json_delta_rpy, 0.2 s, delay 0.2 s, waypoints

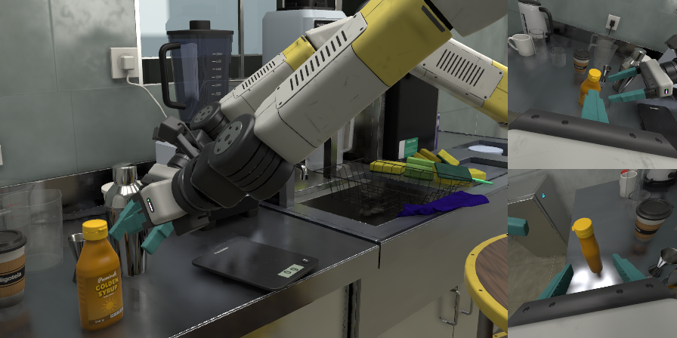R 846 -73 947, 49 60 -63, 78 -63 0, 83. L 805 53 1018, 68 -54 -50, -63 -78 0, 0. Camera 602 765 1275, 4 -97 -24, -100 -4 -1

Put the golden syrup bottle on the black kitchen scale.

{"right": {"position": {"x": 27.1, "y": 34.9, "z": -38.4}, "rotation": {"roll": 0.1, "pitch": -0.4, "yaw": -0.4}}, "left": {"position": {"x": 0.1, "y": 0.1, "z": -0.1}, "rotation": {"roll": -0.5, "pitch": -0.2, "yaw": -0.3}}}
